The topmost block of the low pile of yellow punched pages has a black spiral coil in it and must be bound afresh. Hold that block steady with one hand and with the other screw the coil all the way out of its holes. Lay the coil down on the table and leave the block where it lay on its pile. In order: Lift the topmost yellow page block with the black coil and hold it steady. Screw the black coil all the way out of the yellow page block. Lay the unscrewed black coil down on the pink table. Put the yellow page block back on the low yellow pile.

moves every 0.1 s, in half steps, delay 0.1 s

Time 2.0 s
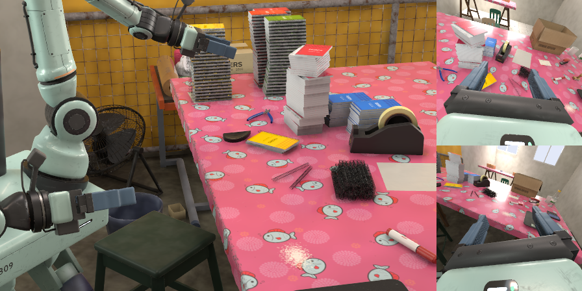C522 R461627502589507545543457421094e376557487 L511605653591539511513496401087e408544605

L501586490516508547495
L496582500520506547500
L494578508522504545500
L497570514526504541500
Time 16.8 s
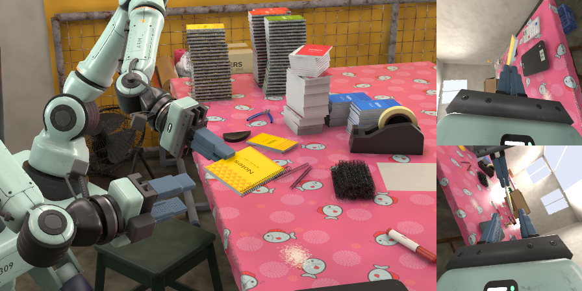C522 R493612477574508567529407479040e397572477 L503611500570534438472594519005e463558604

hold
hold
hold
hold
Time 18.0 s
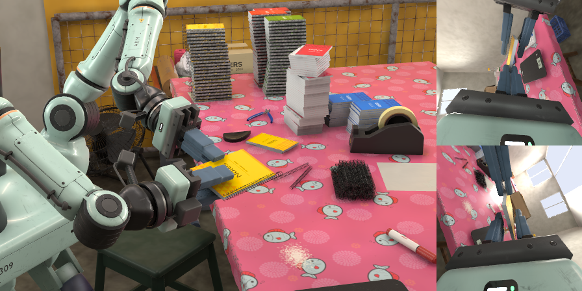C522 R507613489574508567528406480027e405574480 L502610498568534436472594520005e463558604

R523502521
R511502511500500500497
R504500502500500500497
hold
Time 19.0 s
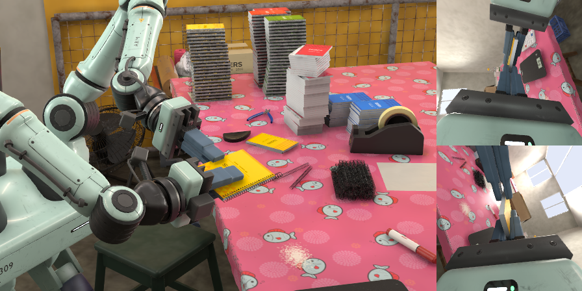C522 R510614492574508567528406480009e406574481 L502610499568534436472594520005e463558604

L500500500500500500519
hold
L500500500
hold
L487494513
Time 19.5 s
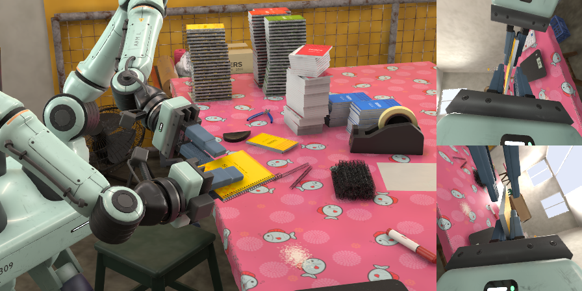C522 R510614492574508567528406480009e406574481 L502610499568534436472594520024e462558604

L462480536
R498498498 L450476547483492515500
L458480538452476544500
R496498496 L479492519424462572500
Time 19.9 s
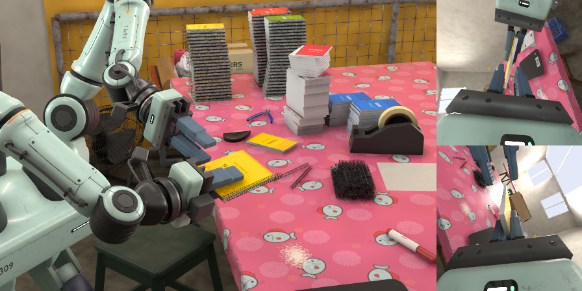C522 R509613492574508567528406480009e406574481 L495607505568534435460592505024e451551608

R498498494500498500500 L498500506405454589500
R498496492 L502500500401450595500
R495492490 L500500500399450597500
R493492488500498500500 L498500500397450597500
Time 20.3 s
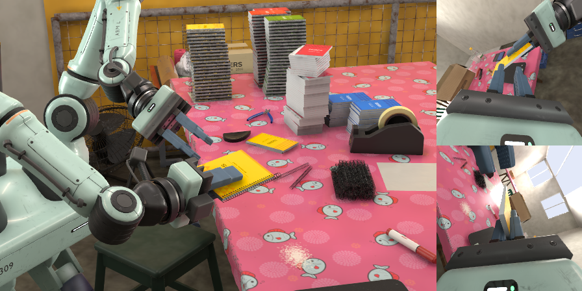C522 R509613491573508568528406480009e406574480 L495607505568534435430556456024e449551608

R493490484500496500500 L500500500397450597500
R493490482500494500500 L500500500397448597500e508504502
R491488482500494500500 L500500500399448599500
R489486479502494498500 L500500500399448599500
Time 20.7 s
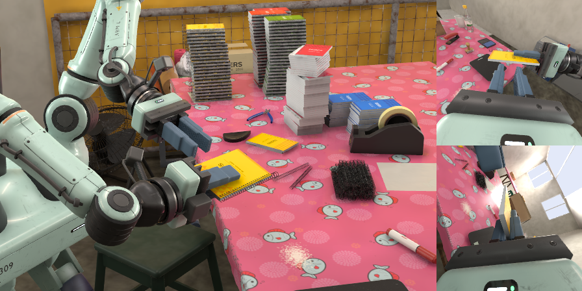C522 R508611488572508569529406481009e406575480 L495607505568534435437482424024e450551608

R489486479502494498500 L500500500397450597500e510504505
R487486477502494498500 L500500500397450597500
R487486475502494500500 L502500500397450597500
R485484475500494500500 L500500500399450597500e520510507
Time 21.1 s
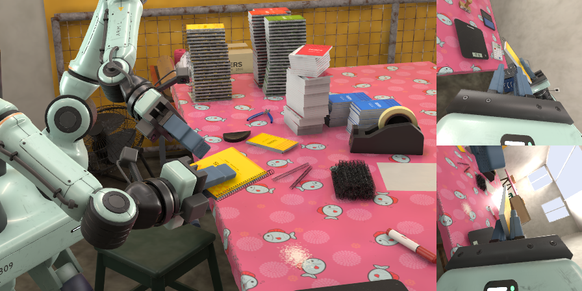C522 R506609485569507572529406481009e406577478 L495607505568534435485419443024e451552609

R483484475500492500500 L500500500399450597500
R483484479 L504500502414460584500
R485488485502494500500 L508502504439478559500e482492507
R486490491 L508508504466496536500e473488511
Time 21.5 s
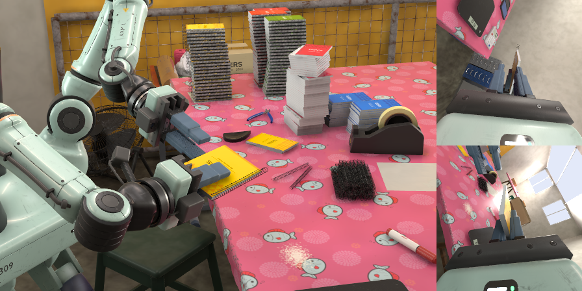C522 R503606481566507575529406482009e406578477 L496607505567533433539408493024e454553611

R486492493502496500500 L508510506483508521500e491498522
R486492495 L510512508489514515500e528522539
R480490495500496498500 L517512513485518517500e575556568
R472488497500494498500 L523514517481524521500
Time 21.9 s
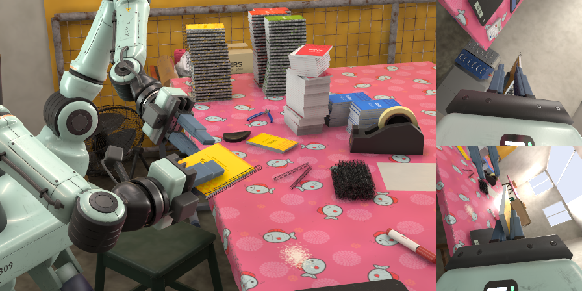C522 R501605480565506576530406482009e405578477 L497609506559535427546411496024e455555616

R460486500500492498500 L527516519477530525500
R452484506502492500500 L529518522475532527500
R445484511502492500500 L529520524473534529500e581628594
R441484517502492500500 L525518523474532531500e568628584
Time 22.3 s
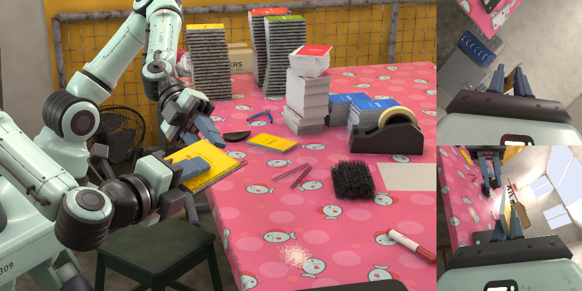C522 R493603481562505578530406483009e401575477 L502612510539530413560420499024e470572631

R437486523500490500500 L519514523474532533500e547606568
R433486527500490500500 L513508521476530535500
R428486528500492500500 L503504518478530539500
R426488530502492498500 L493502518482528541500
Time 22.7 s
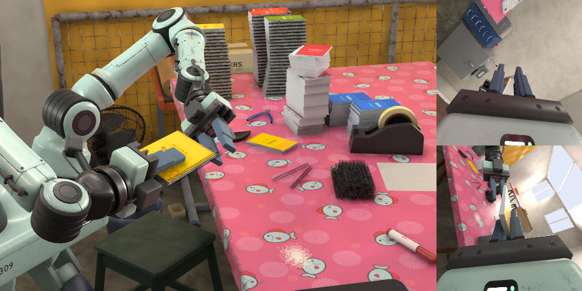C522 R482600485558505581530406484009e394569479 L504613513518524405574433497024e476586641

R428488532502492498500 L483496517486526543500
R430490534 L477492517490524544500
R434490533500492500500 L469486514494522546500
R436490529 L463484512496520548500
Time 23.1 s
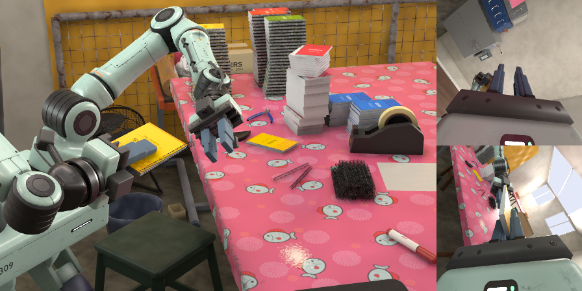C522 R472599489556504583530406484009e387563482 L501612516501521402586450491024e474582641

R443490527500494500500 L455480510498520548500
R447492523502494500500 L450478507500518548500
R453492522502494500500 L446476507502518548500
R457494520 L444474507504516548500
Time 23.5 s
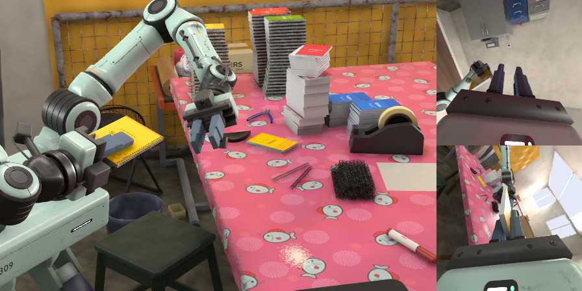C522 R463598494553504585531406485009e381559484 L493609517486518403595475482024e470576638

R465494516500496500500 L444474507506518548500e481470487
R471496515 L444472505506518548500e485478487
R477496511 L444472503503518550500e491486490
R484498507500498500500 L444472501503516550500e495490490
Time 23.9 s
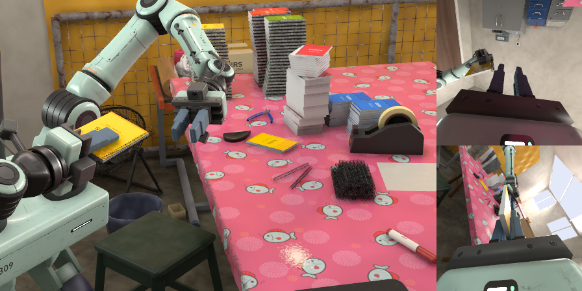C522 R458597496552504586531406485009e377557487 L484605518472515405596502472024e467571636

L444472495502516548500
L447474487500518548500
R500500500 L453482478498516542500
L464488468494514534500
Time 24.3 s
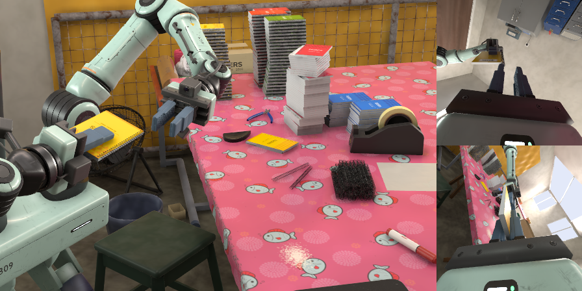C522 R457597496551504586531406486009e377557487 L476600516461506408589527464024e468572634

L475494471495508522500
hold
hold
hold
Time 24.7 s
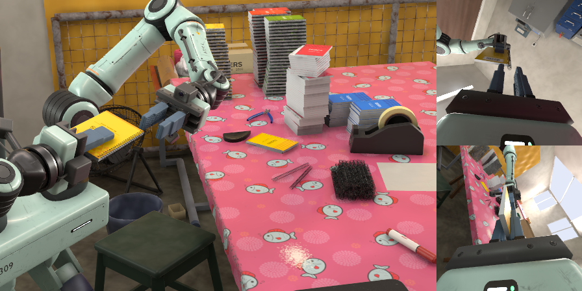C522 R457597496551504586531406486009e377557487 L473600513457500410585535460024e473575632

hold
L497496490500502500500
L495492480
L493488474
L493486474500500500494
